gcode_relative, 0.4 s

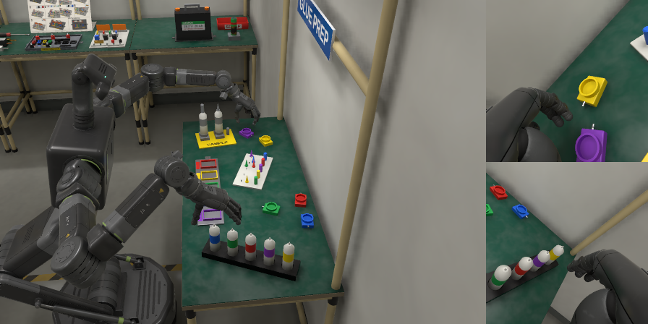R 451 -367 1022, 0 0 -100, 100 9 0, 96, tips 15 -12 123, 21 106 124, 4 106 125, -13 107 122, -28 104 102. L 639 460 825, 0 0 -100, -97 26 0, 59, tips 15 -10 124, 24 -84 125, 6 -84 126, -10 -40 66, -21 -39 60. Base. Camera 423 -1284 1898, 9 80 -60, 99 -11 0

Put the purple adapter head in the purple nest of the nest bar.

T2 G91 G1 X1.1 Y-0.9 Z-9.1 A0.0 B-0.1 C-0.2 S58.7
